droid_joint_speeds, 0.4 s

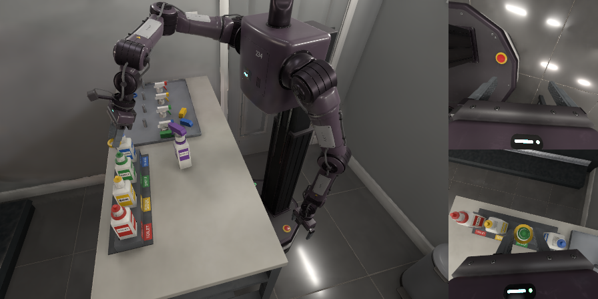R joints 105 14 -102 76 -69 -7 -36, 645 -19 1086, 47 6 -88, 14 -99 0, 40. L joints -22 21 -58 35 8 -6 59, -59 281 445, -1 0 -100, 0 100 0, 110. Torso joints 780. Base. Camera 579 693 1625, -31 -65 -69, -90 43 0

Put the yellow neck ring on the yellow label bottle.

[-0.12, -0.82, -0.04, -0.95, 0.08, 0.14, -0.17, 0.72, 0.00, 0.00, 0.00, 0.01, 0.00, -0.01, 0.00, 0.00, 0.000, 0.000, 0.000, 0.000]
